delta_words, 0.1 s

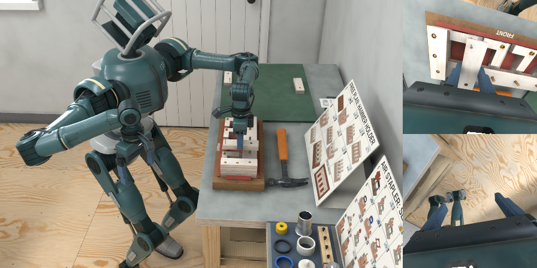R -221 857 1063, 0 100 0, -58 0 -81, 110. L 113 921 1283, 1 100 0, 12 0 99, 37. Base. Camera 1899, -2 56 83, 100 3 0

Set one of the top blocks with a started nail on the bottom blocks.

R right 0 L left 2 down 2 away 1 ccw 1 close 9 B500500500
